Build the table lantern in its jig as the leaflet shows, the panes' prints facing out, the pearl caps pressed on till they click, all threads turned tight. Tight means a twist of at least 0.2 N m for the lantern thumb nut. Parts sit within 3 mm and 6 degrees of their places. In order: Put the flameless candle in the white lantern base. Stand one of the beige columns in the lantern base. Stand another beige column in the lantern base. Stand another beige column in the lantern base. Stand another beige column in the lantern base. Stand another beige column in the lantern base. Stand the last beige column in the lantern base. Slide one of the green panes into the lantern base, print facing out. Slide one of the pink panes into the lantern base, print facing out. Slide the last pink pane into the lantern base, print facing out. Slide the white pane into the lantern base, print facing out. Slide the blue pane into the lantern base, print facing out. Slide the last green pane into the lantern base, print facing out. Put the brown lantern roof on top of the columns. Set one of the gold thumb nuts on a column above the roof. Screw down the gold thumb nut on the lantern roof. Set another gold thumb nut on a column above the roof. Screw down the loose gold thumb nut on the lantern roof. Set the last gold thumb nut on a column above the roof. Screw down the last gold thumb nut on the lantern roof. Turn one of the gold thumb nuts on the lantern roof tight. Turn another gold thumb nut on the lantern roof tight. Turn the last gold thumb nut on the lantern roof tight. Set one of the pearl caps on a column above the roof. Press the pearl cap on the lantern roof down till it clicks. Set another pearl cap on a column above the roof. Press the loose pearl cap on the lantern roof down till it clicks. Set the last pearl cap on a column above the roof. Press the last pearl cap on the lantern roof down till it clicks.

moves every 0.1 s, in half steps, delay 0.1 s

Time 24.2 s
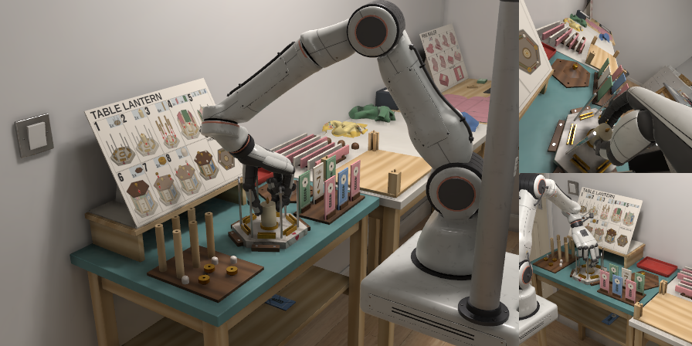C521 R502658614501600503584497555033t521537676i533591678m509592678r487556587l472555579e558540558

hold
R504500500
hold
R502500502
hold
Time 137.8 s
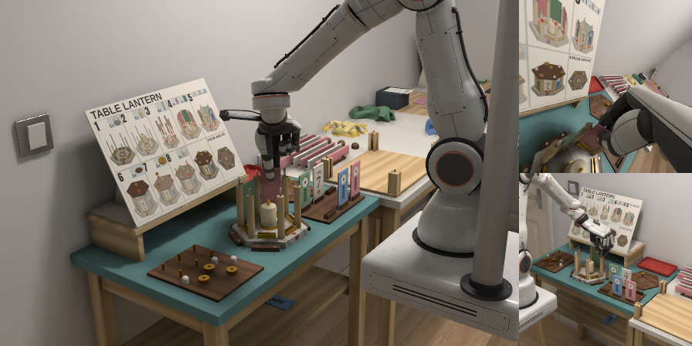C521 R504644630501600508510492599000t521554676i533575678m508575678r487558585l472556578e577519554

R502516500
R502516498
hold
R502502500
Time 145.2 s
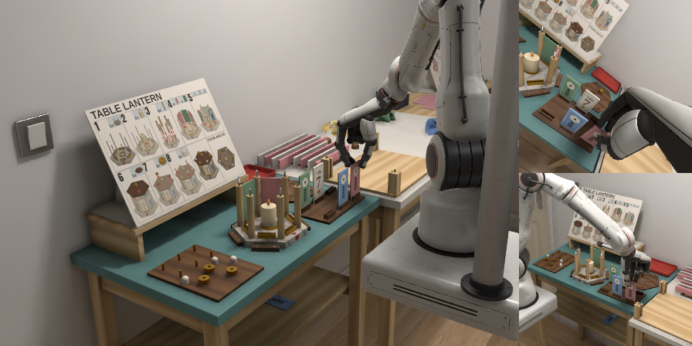C521 R564650662501600499416501555016t521548677i534584678m509584678r486557594l469555584e598520571

Rt500505500i500494500m500494500
R500498498502504500500t500505500i500493500m500494500
Rt500505500i500494500m500494500
R498498498500502500500t500505499
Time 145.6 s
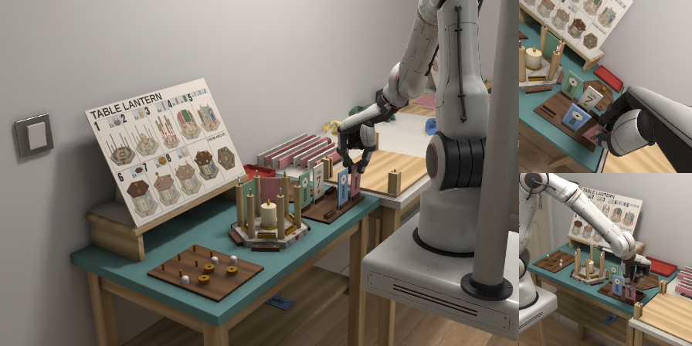C521 R565652662500600499417501555002t521553677i534577679m509577679r486557594l469555584e598520571

R500498498500502500500t500504498i499497498m500499498
R500500498500504500500t501508497i499496498m500498498r500501497l501501497
Rt501511496i498495497m500496497r500500496l501501496
R500498500500502500500r500500496
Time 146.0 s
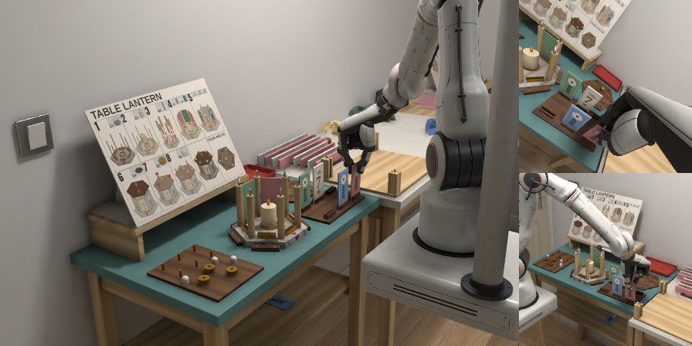C521 R565652662500600499418501557000t521554676i534576678m509576678r486557592l470556583e598520570

R500498500500502500500i499494498r500500496l501501496
Rm499495498r500500496
Rr500501496l501501497
Rr500501496l500501497
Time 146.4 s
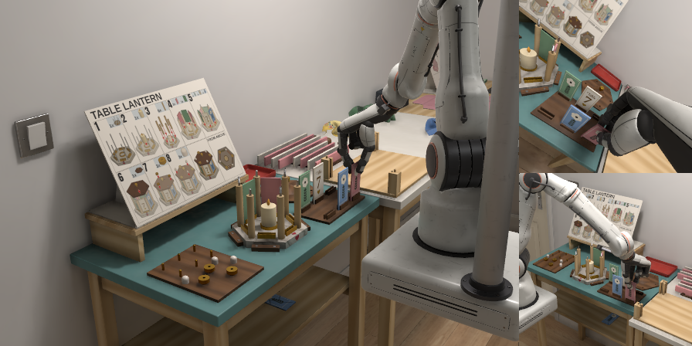C521 R565652662500600499418501558000t521555676i534575678m509576678r486557587l470557578e598520570

hold
Rr500501497l501499501
Rl501500501
Rl501500502
Rl501500501
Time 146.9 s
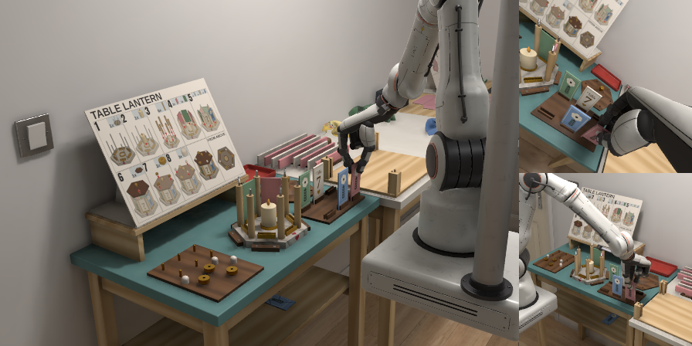C521 R565652662500600499418501558000t521554676i534575678m509576678r486559583l470557577e598520570

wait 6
R500468498
R500434498
R500406498
R500396498
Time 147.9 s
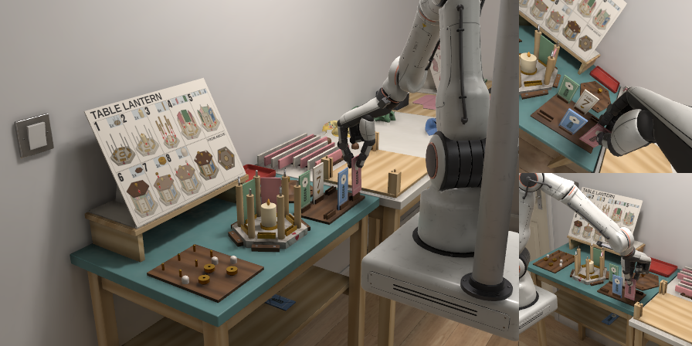C521 R565645662500600499418501558000t521555676i534575678m509576678r486559583l470557577e599518566

R496390496500504500500
R491394491500508500500
R473420480498520500500
R458448469498532498500
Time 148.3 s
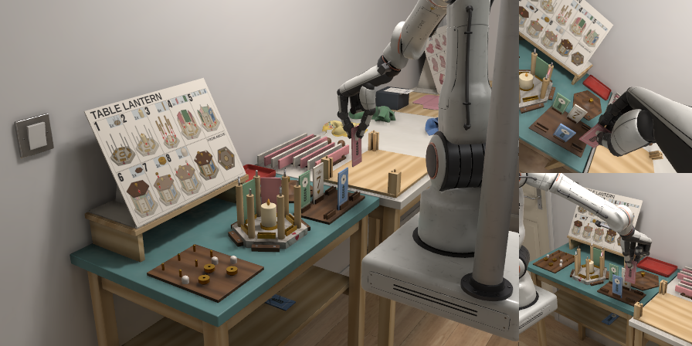C521 R564622662500600500420500560000t521555676i534575678m509576678r486559583l470557577e599516552

R452464465498536498500
R456476467500534500500
R462488471500530500500
R464492472500528500500
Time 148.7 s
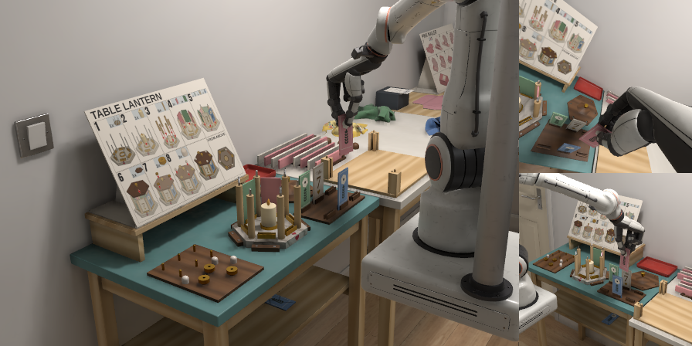C521 R554614655501600499438501578000t521555676i534575678m509576678r486559583l470557577e601515538

R464492474500528500500
R464492474500528500500
R462494473500528500500
R462494473500528500500
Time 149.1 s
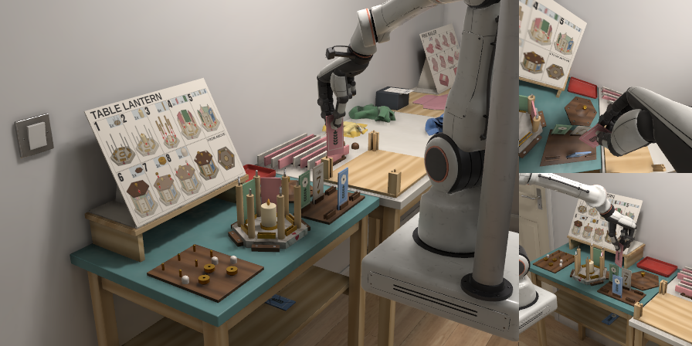C521 R546612648501600499459501591000t521555676i534575678m509576678r486559583l470557577e605516531

R464494474500528500500
R464492472500528498500
R456492467500534498500
R448492464500540500500
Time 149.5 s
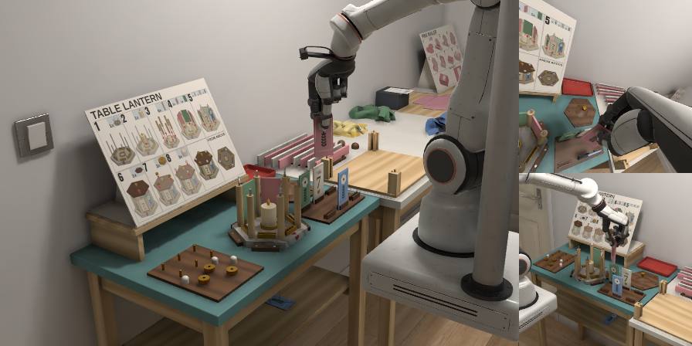C521 R537611642502600500480501598000t521555676i534575678m509576678r486559583l470557577e607516533

R443492460500544500500
R433490453500552498500
R424488445500560498500
R418490440500562498500
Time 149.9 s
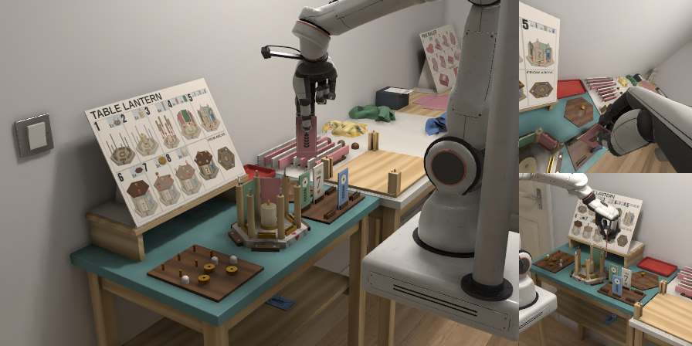C521 R524608633502600502517498598000t521555676i534575678m509576678r486559583l470557577e600515542

R418492440498562498500
R418492442496564498500
R420492442496564498500
R420494441498564500500
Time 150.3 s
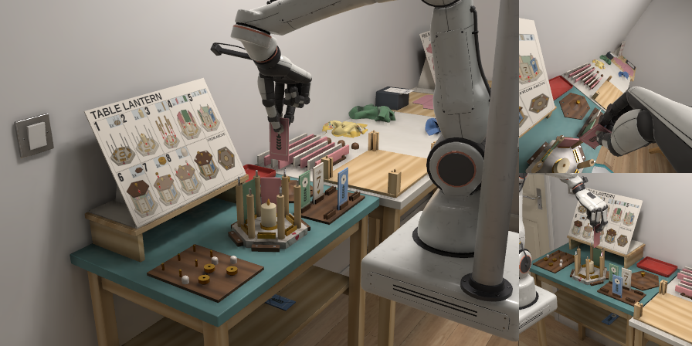C521 R506605621503600503561496579000t521555676i534575678m509576678r486559583l470557577e577518551

R422504441498560500500
R433532447496552500500
R449560460496540500500
R471566478496524500500
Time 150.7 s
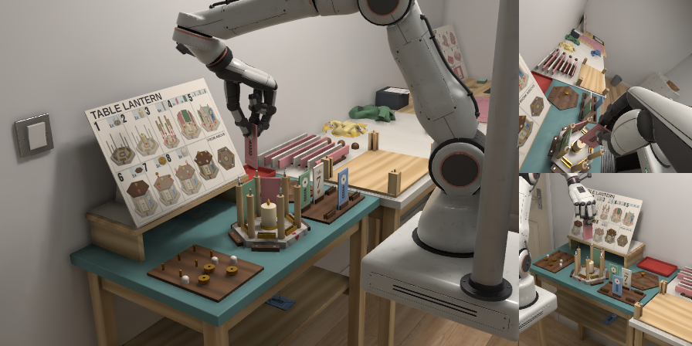C521 R490609609505600504588494546000t521555676i534575678m509576678r486559583l470557577e555528556

R493554491496510502500
R502528498
hold
hold
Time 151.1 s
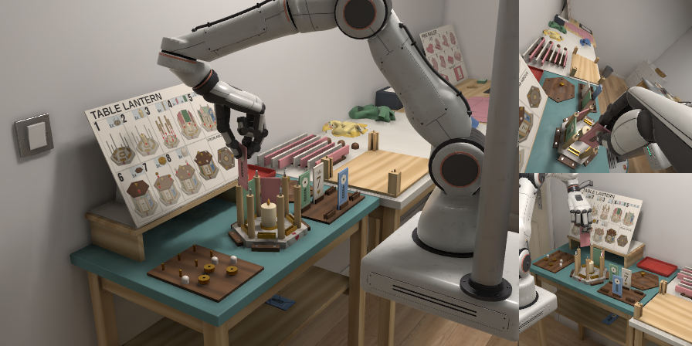C521 R487618607505600503592494539000t521555676i534575678m509576678r486559583l470557577e551531557

hold
hold
hold
R506500502
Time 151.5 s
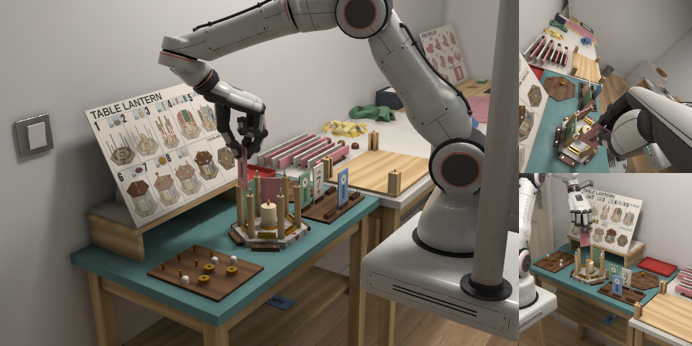C521 R487618607504600502592495540000t521555676i534575678m509576678r486559583l470557577e552531557

hold
R504498500
hold
hold
hold
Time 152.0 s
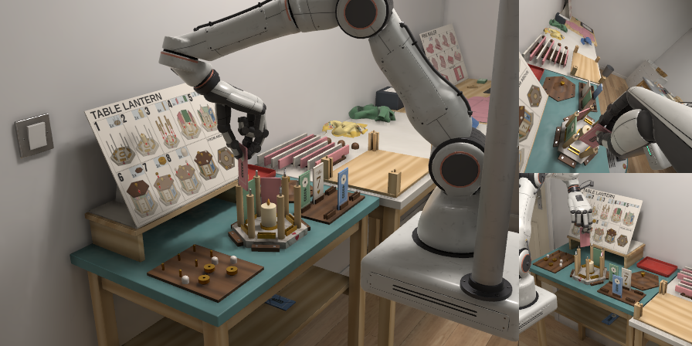C521 R487618607504600502592495540000t521555676i534575678m509576678r486559583l470557577e552530558

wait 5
R504500500
R504506500500504498500
R502508498
R502506498500502498500
R504502500
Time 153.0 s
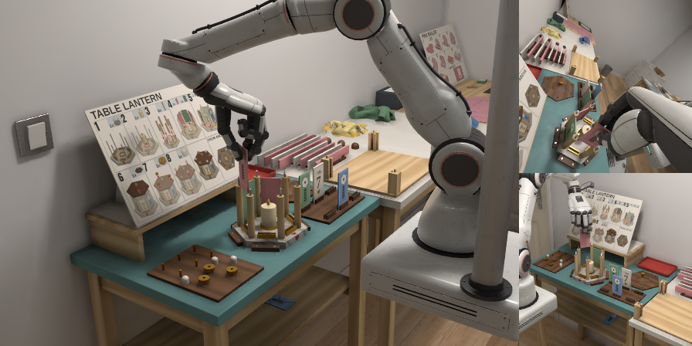C521 R487620607506600502592494538000t521555676i534575678m509576678r486559583l470557577e550532558

R504504500
R502506500
R502506500
R502506500
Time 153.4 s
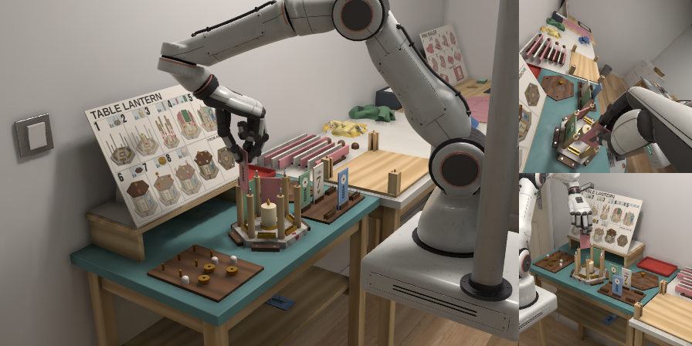C521 R487621607506600502592494538000t521555676i534575678m509576678r486559583l470557577e550532558

hold
hold
hold
R504522500
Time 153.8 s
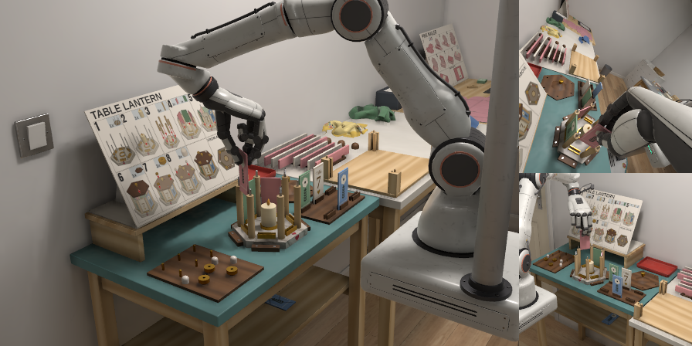C521 R487622607506600502592494538000t521555676i534575678m509576678r486559583l470557577e550532558

R504550500
R502572500
R502574500
R504570500
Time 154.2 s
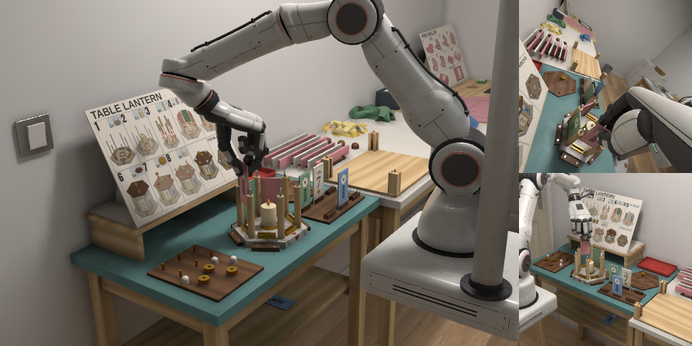C521 R487634607507600502592493538000t521555676i534575678m509576678r486559583l470557577e546535559

R504556500
R502538500
R502524500
R502518500
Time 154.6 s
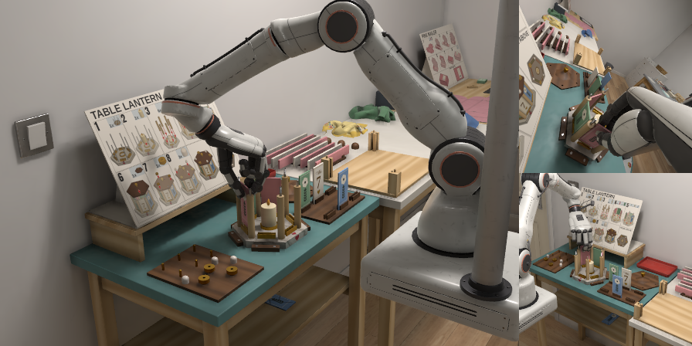C521 R487646607506600502592493538000t521555676i534575678m509576678r486559583l470557577e543538560

R504514500
R504508500
hold
hold
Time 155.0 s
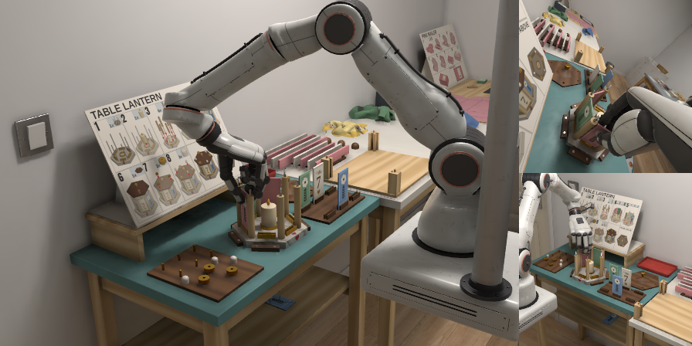C521 R487649607506600502592494538000t521555676i534575678m509576678r486559583l470557577e542538561

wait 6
Rt499497500i500502500m500503500l500499501
hold
R502498500i500502500
Rl500499501
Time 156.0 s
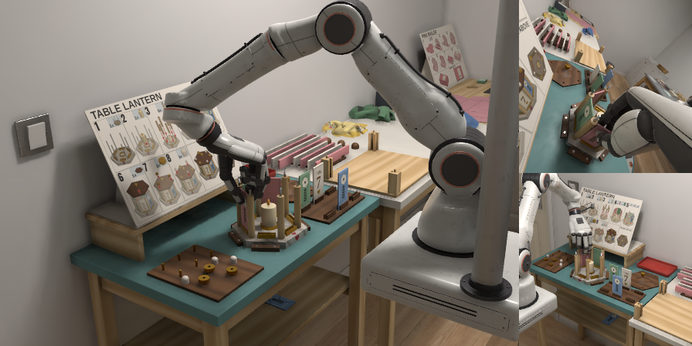C521 R487648607506600502592494538003t521552676i534576678m509578678r486559583l470557578e542538561

Ri499501500m499500500
Rt500501500
Rl501499501
Ri499501500m499500500
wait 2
R502470500t501495501i501507500m502507500r500499506l500501505
R504438500t501489501i501512500m502512500
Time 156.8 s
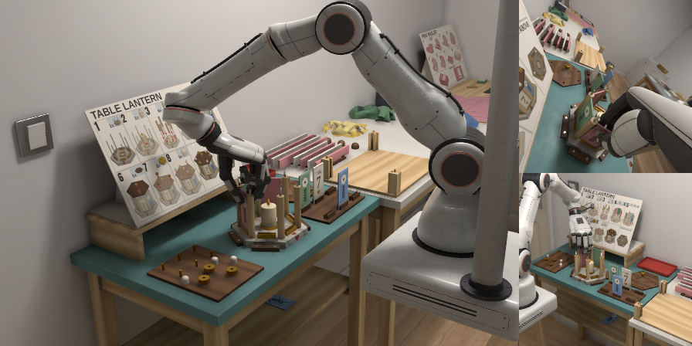C521 R488648607506600502592494538005t521552676i533579678m507579678r486559583l469555579e543538560

R510414507500504500500i501511500m502511500
R517408515500510500500t500494500r499500503l501500502
R536424538500520502500m500502500r499500503
R558450560502532502500r500500503
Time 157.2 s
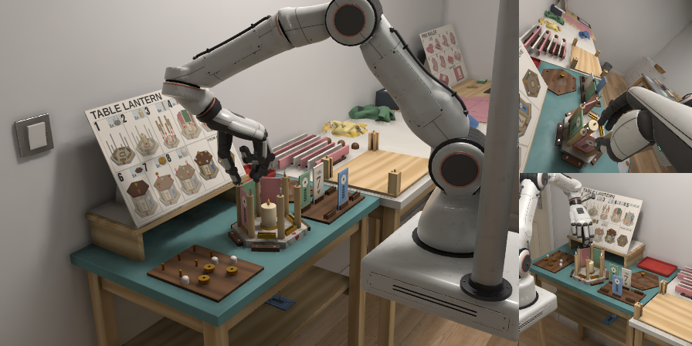C521 R490630609505600502594495533027t521542677i534590678m509591678r486558589l469555584e550532561

R571484573502538502500r500500503
R575508577500542502500r500500503
R577520579500542500500
R577522579502542500500
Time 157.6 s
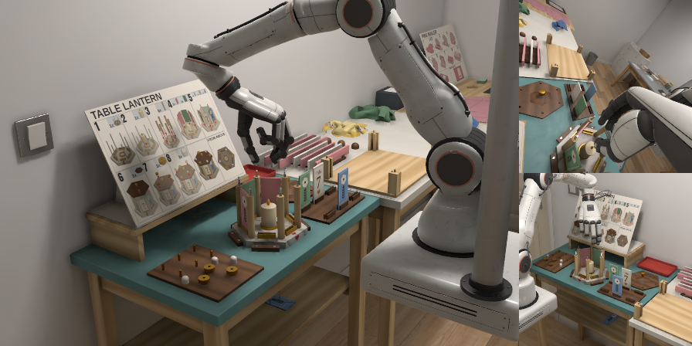C521 R504628625503600501600497504028t521542677i534591678m509591678r486557593l470555585e555532570

R575522577502542502500
R575520577502542502500
R575520575500542502500
R575520575500540502500
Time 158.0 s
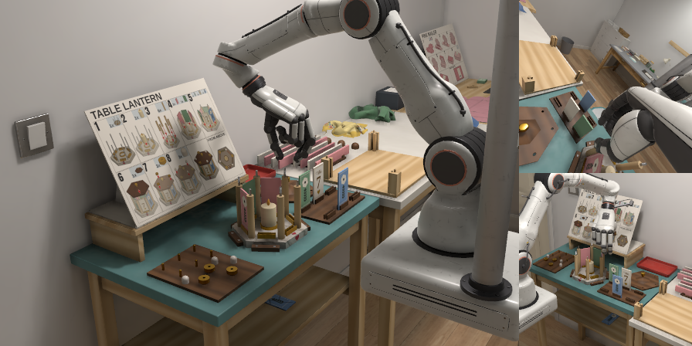C521 R518632640502600501597498476028t521542677i534591678m509591678r486557594l470555585e558534579

R573520575502540502500
R568520569502536502500
R547526547500526502500
R526530526502514500500
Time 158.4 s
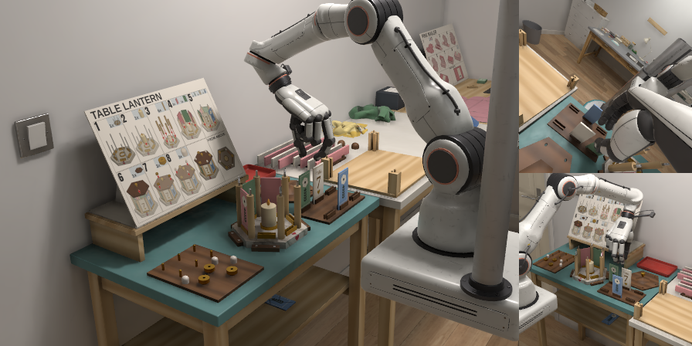C521 R535638658500600500584500446028t521542677i534591678m509591678r486557594l470555585e563541593

R509518509
R502504500502500500500
hold
R502498498
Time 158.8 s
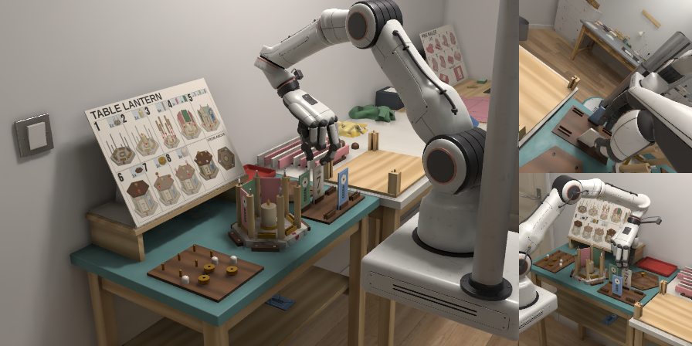C521 R537641660500600500582500442028t521542677i534591678m509591678r486557594l470555585e563542595

hold
hold
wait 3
R500518498500498500500t500503500i500497500m500497500
R500540498500494500500t500506500i500495500m500495500
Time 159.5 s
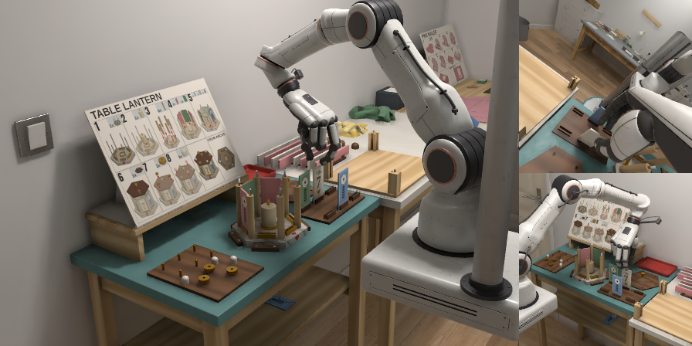C521 R537643660500600500582500443027t521542677i534590678m509591678r486557594l470555585e563542595

R500546498500492500500t500506500i500495500m500495500
R502538496500494500500t500506500i500494500m500495500
R502520498t500505500i500494500m500495500
Rt500505500i500494500m500495500
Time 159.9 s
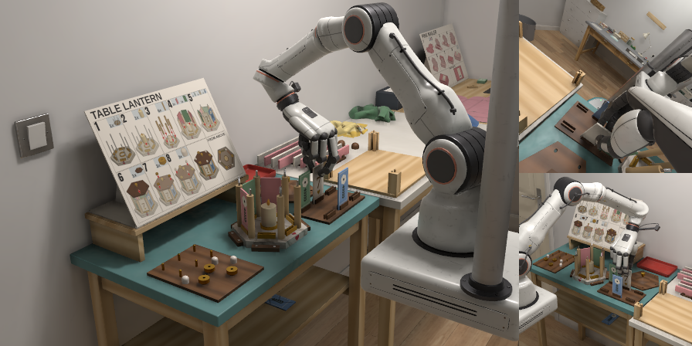C521 R537651659501600500584499446014t522549677i534584678m509585678r486557594l470555585e561544596

R500498498500502502500t500505500i500494500m500494500
R502498498500504502500t500505500i500494500m500494500
R502498500500504500500t500505500i500494500m500494500
Rt500502499i499498499m500499499
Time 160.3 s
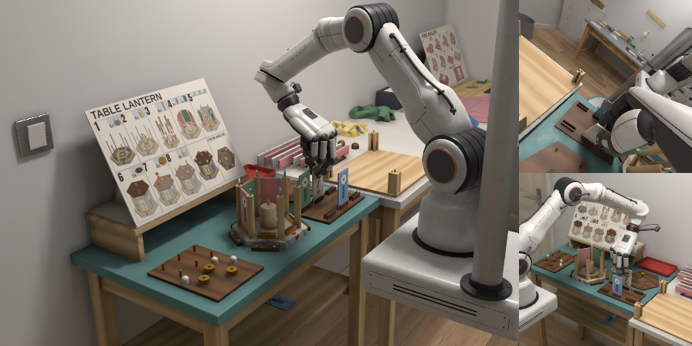C521 R537651660500600500584500445002t522554677i534577679m509577678r486557594l470555585e561545596

R500500498500502500500t500506497i499497498m500499498r500500499l501500499
R502500498500504500500t501510496i499496498m500498498r500500496l501500496
Rt501511496i499495498m500496498
R500498498500502500500t501510497r500500496l501501496
